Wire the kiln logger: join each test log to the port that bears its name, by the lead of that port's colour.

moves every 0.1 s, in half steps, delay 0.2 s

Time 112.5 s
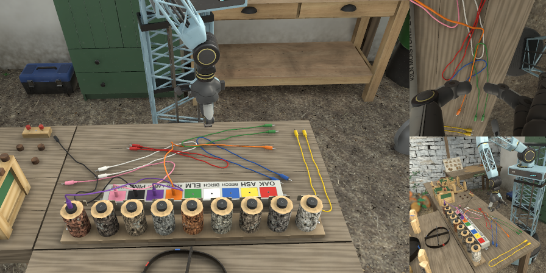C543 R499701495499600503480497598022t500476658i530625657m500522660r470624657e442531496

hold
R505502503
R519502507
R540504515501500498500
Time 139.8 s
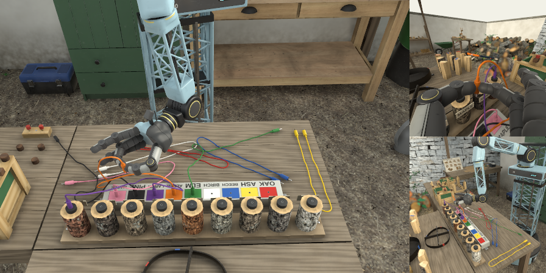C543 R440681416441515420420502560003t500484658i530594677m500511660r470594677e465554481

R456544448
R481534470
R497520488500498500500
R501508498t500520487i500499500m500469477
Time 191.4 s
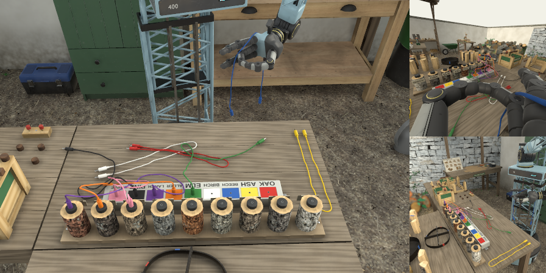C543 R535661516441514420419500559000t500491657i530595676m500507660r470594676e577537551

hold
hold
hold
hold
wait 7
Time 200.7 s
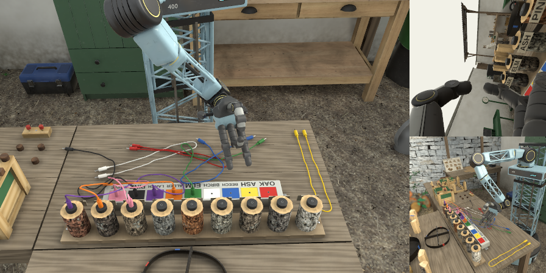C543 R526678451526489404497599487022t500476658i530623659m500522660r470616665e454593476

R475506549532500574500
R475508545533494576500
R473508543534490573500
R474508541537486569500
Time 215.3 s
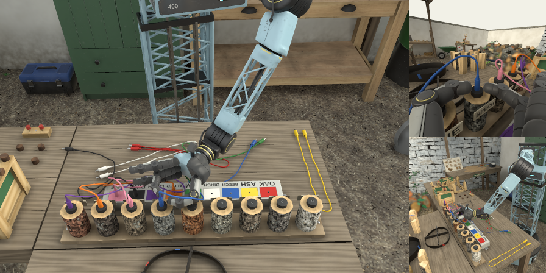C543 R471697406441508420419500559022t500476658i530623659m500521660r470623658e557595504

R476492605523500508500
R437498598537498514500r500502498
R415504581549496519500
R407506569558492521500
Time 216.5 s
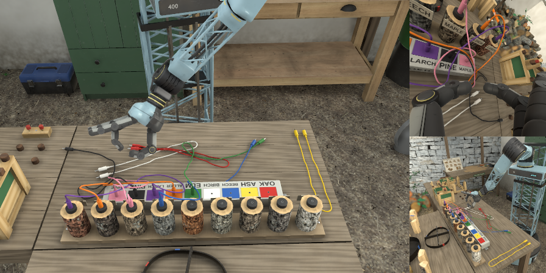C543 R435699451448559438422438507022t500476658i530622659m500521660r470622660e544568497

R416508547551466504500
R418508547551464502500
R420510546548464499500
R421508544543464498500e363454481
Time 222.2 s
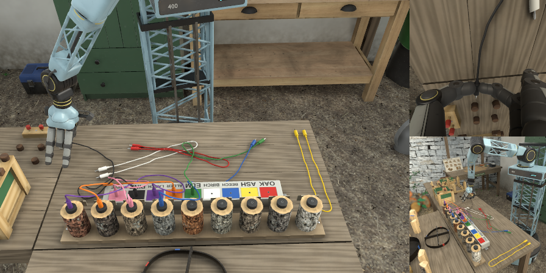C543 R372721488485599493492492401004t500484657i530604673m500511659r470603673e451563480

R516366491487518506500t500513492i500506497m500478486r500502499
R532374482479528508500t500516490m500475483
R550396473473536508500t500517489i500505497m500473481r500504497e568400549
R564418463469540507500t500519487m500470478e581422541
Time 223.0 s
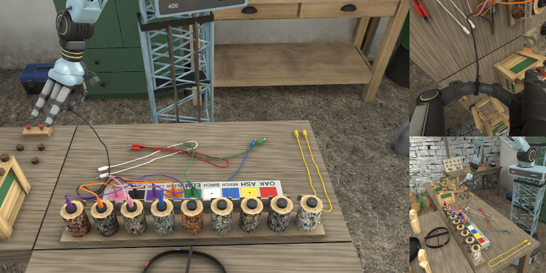C543 R388676478471592473457462418004t500484657i530607671m500511660r470602674e476521497

R578500452465534500500e623542493
R583504449461534501500
R588506445458534498500
R590506445455534496500
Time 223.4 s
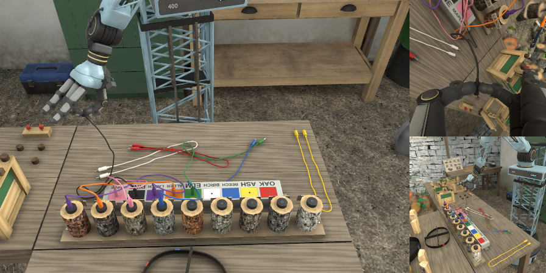C543 R402675470463585462441447439003t500484657i530604673m500511660r470604673e498524497

R592506444453532495500
R593508442450530494500e632574524
R593508442449530490500e626576532
R593510442449528488500
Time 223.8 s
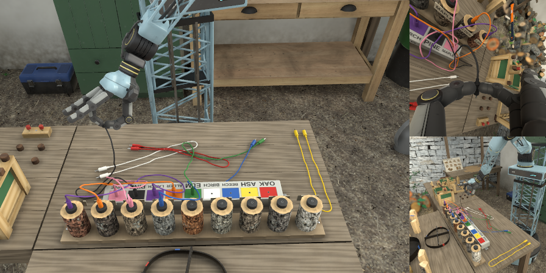C543 R423676456453569445427434481003t500484657i530603673m500511660r470604673e525536499

R593508442449524488500
R592508444448522486500
R592508444448520486500e596584551
R591508442446518485500e590588553
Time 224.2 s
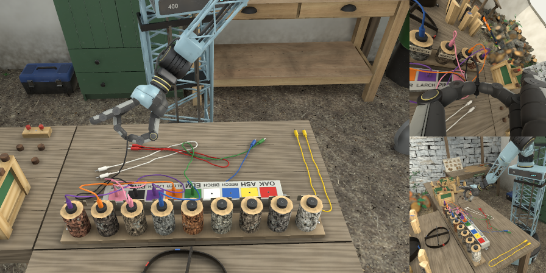C543 R440677444447553434421440516003t500484657i530603673m500511660r470604673e549551507

R595510439443516483500e577586549
R598510436442512481500e560580541
R601510433442510479500e547574534
R606512427449506482500e532568524
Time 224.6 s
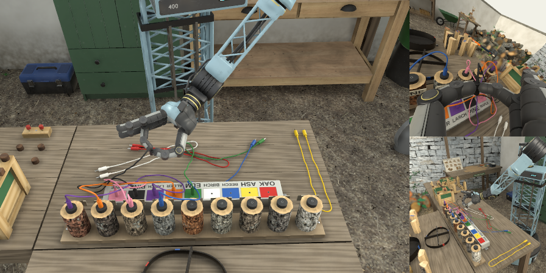C543 R463678430441529424420467550003t500484657i530603673m500511660r470604673e567567517

R607518423460504485500e518562511
R585530421472502491500
R559544423484500496500t500518488i500504497m500471480
R526548440t500516490m500474483
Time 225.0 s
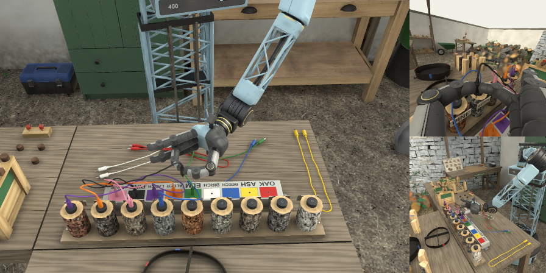C543 R486681414440510421420497560003t500484657i530603673m500511660r470604673e574582522

R501538462t500518488m500471480
R490522486t500520486m500469477
hold
R498500499499498498500t500517489i500505497m500473482r500502499
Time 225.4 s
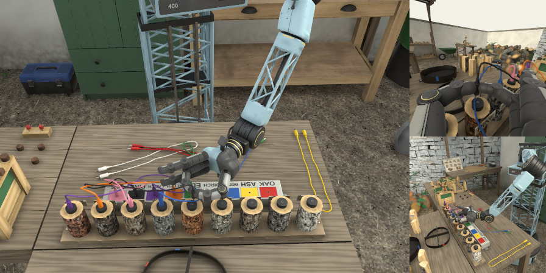C543 R490690403440507421420500561003t500484657i530601674m500511660r470604673e570592517

R500498500t500514491i500503498m500478486r500499500
Rt500511493m500483490
Rt500510494i500504498m500484491r500501500
R498502501i500506496r500497501
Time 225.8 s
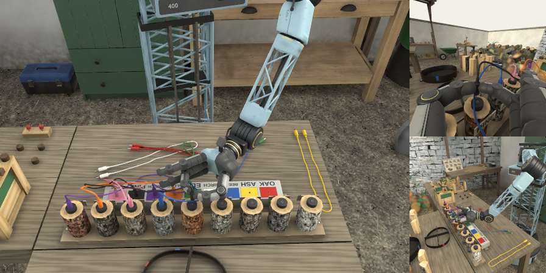C543 R490690403440507420420501560004t500484657i530601675m500511660r470604673e570593516

R496508501
R494510502
R496510501i500498501r500496502
R496510499
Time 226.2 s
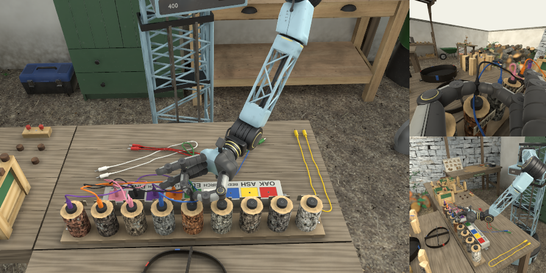C543 R490691403440507420420500560004t500484658i530605672m500511661r470600674e570594516

R495512497
R497510497i500497501r500498501
R500508500499500502500
R503510503495500506500t500511493i500498501m500483490
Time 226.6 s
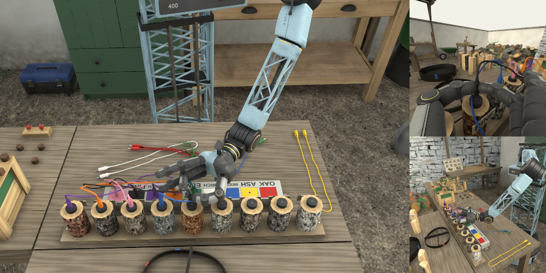C543 R489694402440507420420500560004t500484658i530603673m500511661r470598676e569596516

R503512503493500506500t500513493i500496502m500478486
R502512501495500506500t500515491m500475483r500499500
R501514502497500503500t500517489m500472480e504528507
R500514500t500519488i500498501m500469478r500499500e504522507
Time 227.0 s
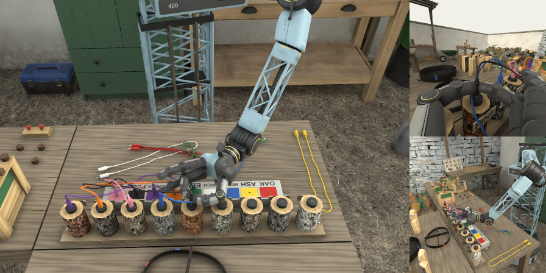C543 R489695403440503420420500560004t500484658i530599675m500511661r470597676e569600516

R500516500t500521486i500498501m500467474r500499500e498516499
R500516500
R499500498
R499496498
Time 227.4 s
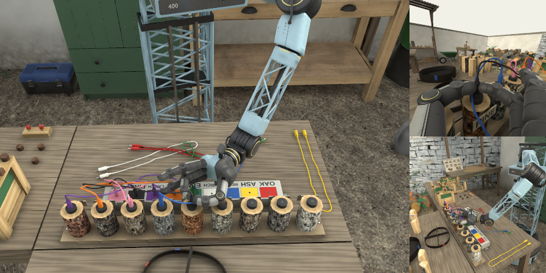C543 R489696403440501420420500560003t500485658i530597676m500511661r470595676e569603516

hold
R500496500
hold
hold
R500500500
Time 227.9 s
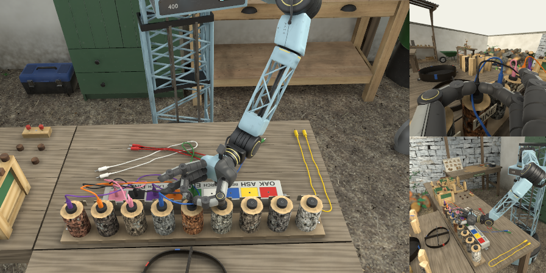C543 R489696403440501420420500560003t500485658i530596676m500511661r470595676e569603516

R500504500
R500506500
hold
hold
R500502500t500518487i500502499m500470477r500503499
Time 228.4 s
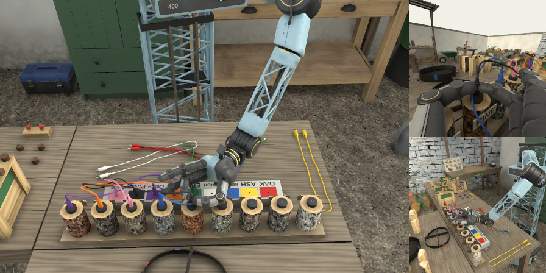C543 R489697403440501420420500560003t500485658i530596676m500511661r470595676e569603516

R501500502t500508494i500513492m500484488r500514493
Rt500496499i500518489m500503497r500521488
Rt500492500i500523484m500510499r500516490
Rt500491501i500519487m500512500r500516489
R503500503t500493501i500511492r500512490
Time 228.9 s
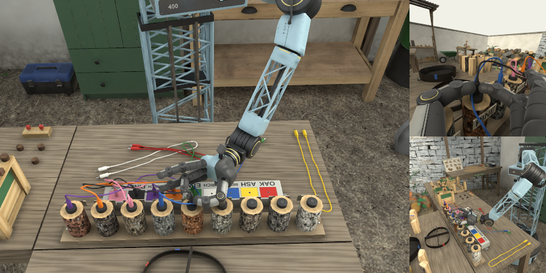C543 R489696403440501420420500560006t500483657i530609668m500512659r470610668e569603516

R511496516t500497501i500505496m500503501
R522494531
R538488560501500502500r500503497e538478545
R545482583505500503500t500501500i500503497r500503497
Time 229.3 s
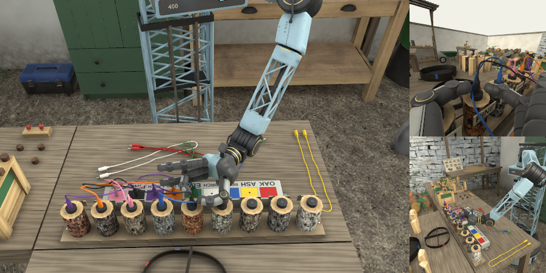C543 R491696405440501420420500560023t500476658i530624658m500522660r470620661e570602517

R511482595519500507500r500503497
R462486590537500512500r500503497
R422488568551496518500r500507494e502428506
R406490550562494521500e486424487
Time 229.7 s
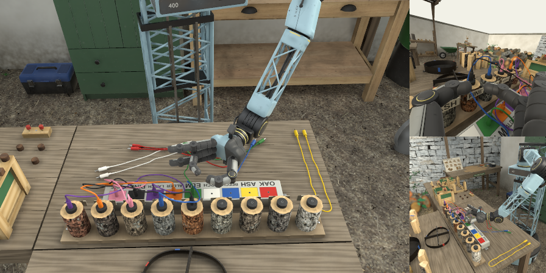C543 R497693420441505420420494559022t500476658i530621660m500522660r470618663e578594527

R402494541567490522500i500504496e468422468
R405494538566488520500r500503497
R411496536561484518500
R420494534556482515500i500503497
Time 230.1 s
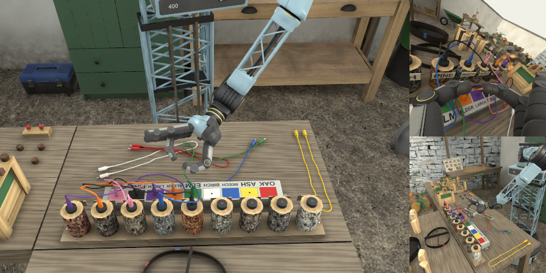C543 R476692434443533425421454540022t500476658i530622659m500522660r470624657e576579525

R422496531554480513500r500503497
R422496531553478512500i500503497
R422496531551474510500
R423498531550472506500
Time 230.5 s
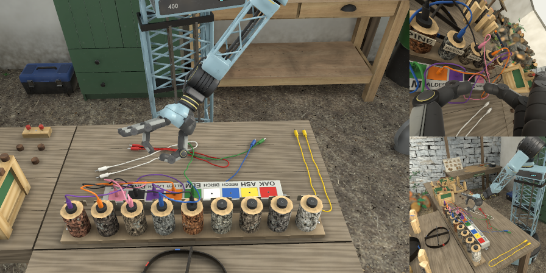C543 R461692440447553434424436510022t500476658i530621660m500522660r470622660e562562513

R424500531549470504500i500503497
R424502526547468505500
R428506525544468502500e372440462
R433508526542468500500i500503497e368444470
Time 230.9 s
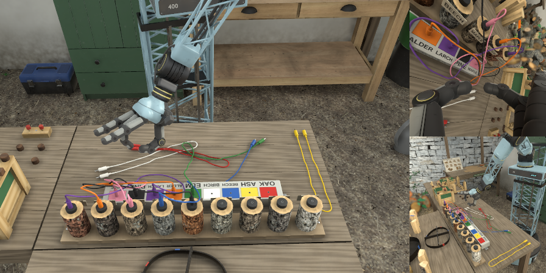C543 R443692448456574449432436465022t500476658i530620661m500522660r470622659e537545501

R436510525537470500500e370452475
R442514521535470498500i500503497e380464481
R446518522532470497500i500503497e385474484
R447518519530472495500i500503497e384478488
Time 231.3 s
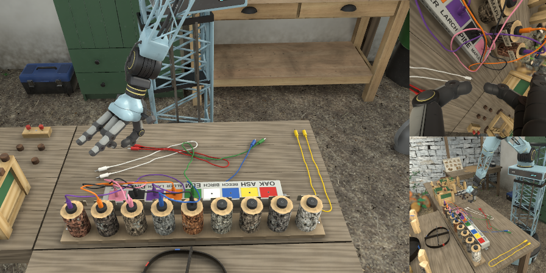C543 R429694454465586464445450434022t500476658i530619662m500522660r470622659e511535494

R453522518526474495500i500503497e391486490
R457526517521476494500e398496492
R463530515519478494500e396500495
R463532517519480494500e387500500
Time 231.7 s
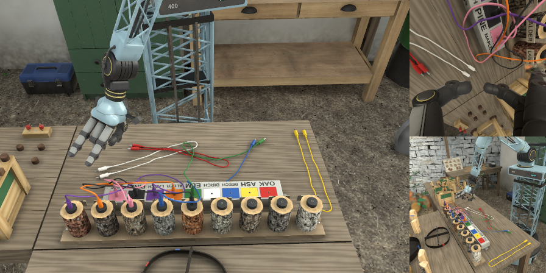C543 R418699458474593476460467415022t500476658i530616664m500522660r470622659e489531491

R459548516517482495500e390518495
R459572516515482496500e399548483
R474574510509488495500e439558476
R489554505
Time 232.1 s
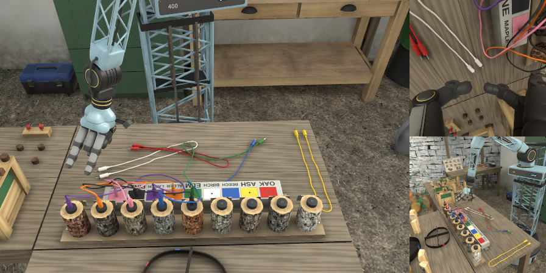C543 R410708462480597485472480406022t500476658i530616665m500522660r470622659e467533490

R501526502
hold
hold
R500510500t500499500
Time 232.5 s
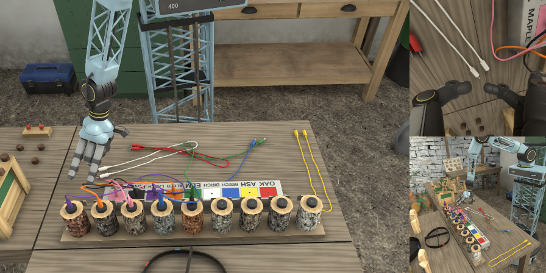C543 R407718463482598487475483405022t500476658i530616665m500522660r470622659e460543485

R504522501t500497500m500503500
R506536500500502500500
R504544499i500506495
R502546501500502500500
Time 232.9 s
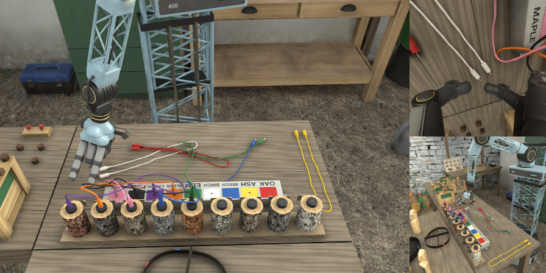C543 R408722463482598487475483405025t500475658i530616665m500523660r470622659e462546484

R500538500
R500526500i500505496
R501516502i500505495
R502506499i500506494e515512496
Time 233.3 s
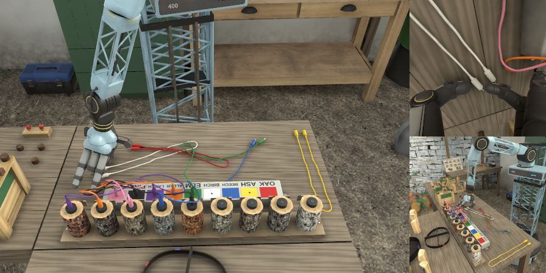C543 R408731463482598488474483405028t500474658i530619662m500525660r470622659e464555480

Ri500506495e510510497
Rt500499501i500504496
hold
Rt500498502i500505496
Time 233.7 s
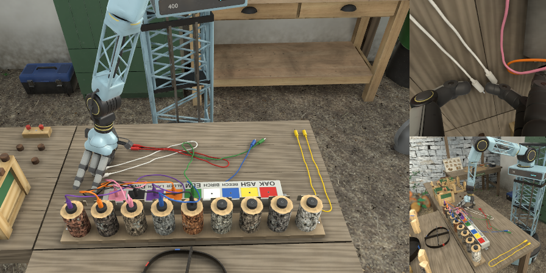C543 R408731463482598487474483405027t500474657i530620661m500525660r470622659e466558480

Ri500503497
Rt500500502i500505496m500498500r500502498
Rt500504501i500503497m500495500
Rm500495500
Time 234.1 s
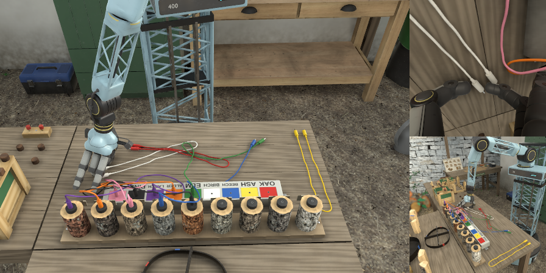C543 R408731463482598488474483405027t500474657i530622660m500525660r470622659e465557480

Rm500495500
Rt500503501m500495500
Rm500495500
Rt500503501m500495500
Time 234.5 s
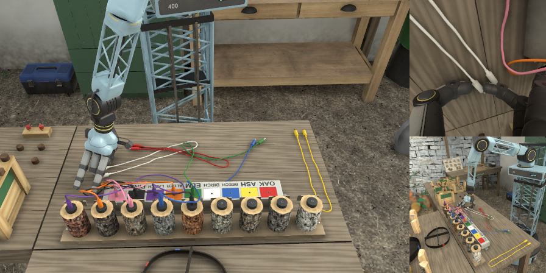C543 R408732463482598488474483405018t500478657i530621660m500519660r470621660e465557480

Rt500503500m500494499
Rt500499500m500499499
Rt500507496i500501499m500486492r500501499
Rt500515492i500498502m500476484r500498502
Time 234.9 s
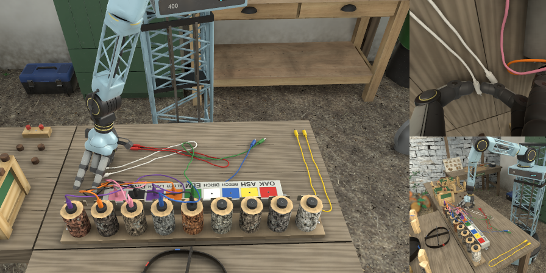C543 R408732463482598487474483405011t500481658i530621660m500514661r470621660e466558480

Rt500520488i500494505m500470478r500494505
Ri500492506m500471479r500492506
Rt500520488i500492506m500470478r500492506
Ri500493505m500469477r500493505
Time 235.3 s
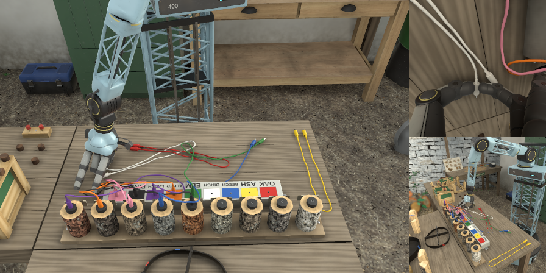C543 R408732463482598487474483405005t500482657i530618663m500511659r470618663e466558479

Rt500521487i500493505r500493505
Ri500494504m500468476
hold
Ri500498501r500500499
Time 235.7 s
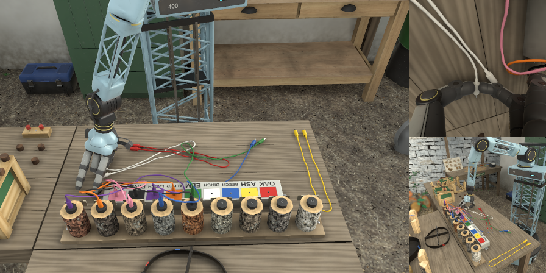C543 R408732463482598487474483405005t500483657i530610669m500511660r470609670e466558479

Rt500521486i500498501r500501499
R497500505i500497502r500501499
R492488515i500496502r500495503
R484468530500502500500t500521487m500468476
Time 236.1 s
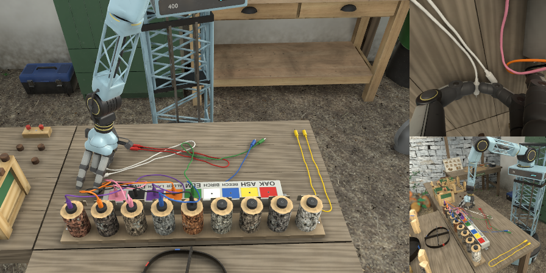C543 R408731463482598487474483405005t500483658i530607671m500511660r470607671e466558479

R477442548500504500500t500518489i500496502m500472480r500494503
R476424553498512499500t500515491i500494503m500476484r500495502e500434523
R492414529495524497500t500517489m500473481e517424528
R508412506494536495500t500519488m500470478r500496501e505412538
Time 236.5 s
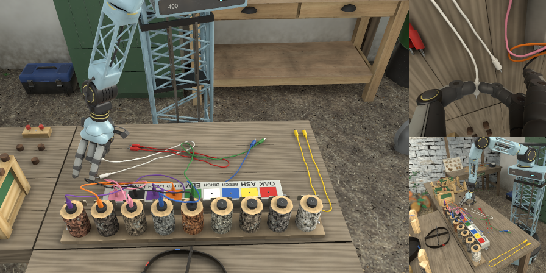C543 R405725469482597487473482405004t500484658i530603673m500511661r470602674e467552481

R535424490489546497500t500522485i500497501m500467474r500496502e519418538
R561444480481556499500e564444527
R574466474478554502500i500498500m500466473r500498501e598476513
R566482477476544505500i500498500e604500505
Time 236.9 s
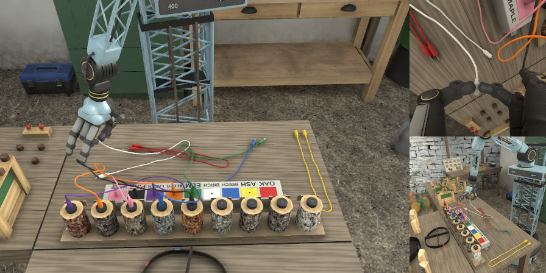C543 R408705471480597484447476419004t500484659i530597676m500511661r470596676e471536488

R551492483476536505500e609520502
R547494484476532505500e615530502
R553494481476532505500e625536507
R557496481472532504500e633546513
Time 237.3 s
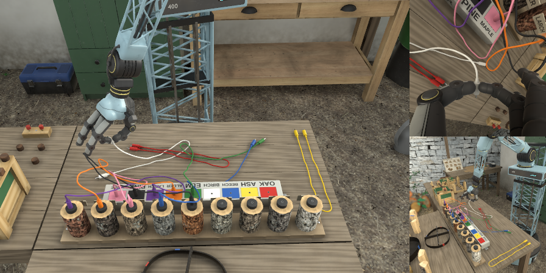C543 R421702467471593476425463445004t500484659i530594676m500511661r470594677e492534490

R557500481468532505500e635554521
R559500481466534506500e636558529
R563500480464536504500e636562539
R567502478461534501500e637566548
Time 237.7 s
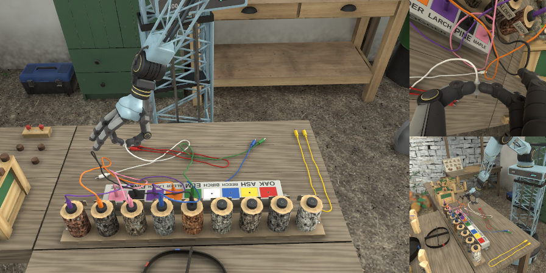C543 R432701463463587467417453470004t500484659i530594676m500511661r470594677e518542493

R566502477460534499500e633572557
R566502477458532500500e627574565
R567504479458530498500e621578573
R565504479458528498500e615586581
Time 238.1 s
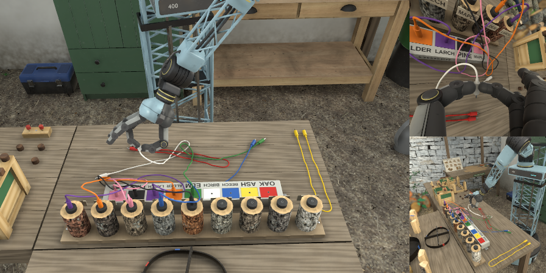C543 R445701458452576455414450507004t500484659i530594676m500511661r470594677e545555502

R561502480457526496500e606586586
R561502480457524496500e600590594
R555502482461522495500e588592595
R547502484467516495500e571584588
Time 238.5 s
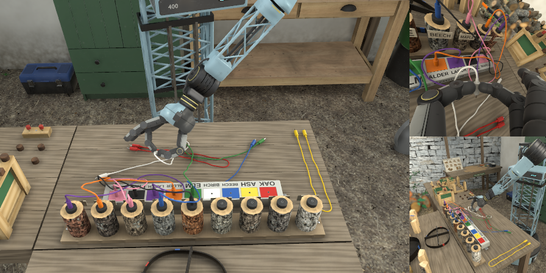C543 R460701453442560444418462543004t500484659i530594676m500511661r470594677e569571518

R538502487472512498500e556578579
R533502486475510499500e550582577
R534502488474510497500e544594587
R534500488474510497500
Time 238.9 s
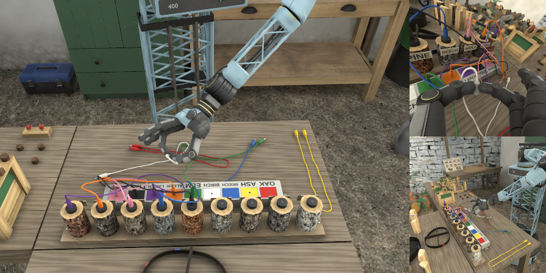C543 R470701449437548439424476560004t500484659i530594676m500511661r470594677e584588536

R531500491479506500500e531610599
R527500492486502502500e518594584
R524502491488502501500t500520487i500499501m500469477r500499500e508564556
R522502489488502501500t500517489i500495502m500473481r500495502e502534529
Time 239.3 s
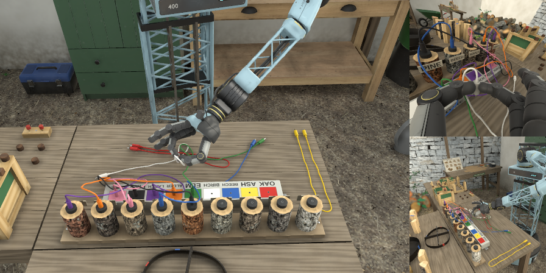C543 R477701447434538435427488567004t500484659i530594676m500511661r470594677e592609556

R521502492488502503500t500514492i500493503m500478486r500493503e502502506
R521502492488502503500t500512493i500496502m500481488r500496501
R521500492488502501500i500501500r500501500e500480487
R521500492488502501500i500504499r500504498e500490492
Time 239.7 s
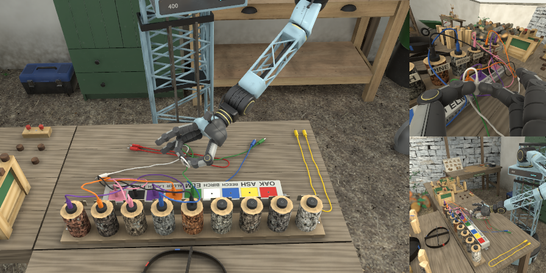C543 R482701445433532433428492569004t500484659i530589678m500511661r470589678e593617563

R521502494488502503500e498498492
R522502491488502503500i500503499r500503499
R544504479485500506500
R579510464481498514500
